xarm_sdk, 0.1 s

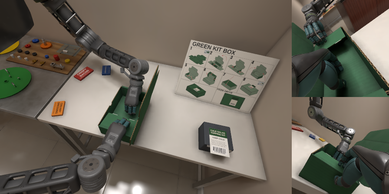R 483 -87 873, 4 48 -87, 7 87 49, 34, tips 16 26 123, 21 73 125, 4 76 125, -12 79 122. L 481 71 818, 1 1 -100, -3 100 1, 26, tips 13 -25 124, 21 -66 125, 4 -67 125, -12 -67 122. Base. Camera 617 -318 1455, -10 60 -79, 97 24 7
right.set_servo_cartesian([483.3, -86.8, 873.0, 150.9, -0.2, 175.5])
right.set_gripper_position(298)
right.move_thumb(15.8, 25.8, 122.7)
right.move_index(20.7, 73.1, 125.0)
right.move_middle(3.9, 75.9, 124.8)
right.move_ring(-12.4, 79.1, 121.8)
left.set_servo_cartesian([481.2, 71.3, 817.5, 179.6, 0.6, -178.4])
left.set_gripper_position(232)
left.move_thumb(13.1, -24.8, 124.5)
left.move_index(20.8, -65.6, 125.1)
left.move_middle(4.0, -66.6, 125.1)
left.move_ring(-12.2, -67.0, 121.6)
base.move(0.0, 0.0, 0.0)

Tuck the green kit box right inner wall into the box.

right.set_servo_cartesian([482.2, -82.2, 858.4, 165.8, -0.3, 175.4])
right.set_gripper_position(224)
right.move_thumb(15.8, 26.8, 123.7)
right.move_index(20.7, 74.1, 125.0)
right.move_middle(3.9, 78.3, 124.6)
right.move_ring(-12.4, 73.7, 121.8)
left.set_servo_cartesian([476.4, 75.7, 804.2, 179.0, 0.3, -178.5])
left.set_gripper_position(249)
left.move_thumb(13.4, -25.0, 124.7)
left.move_index(20.8, -69.2, 126.2)
left.move_middle(3.9, -67.2, 125.2)
left.move_ring(-12.3, -67.0, 121.6)
base.move(-0.1, 0.0, 0.0)
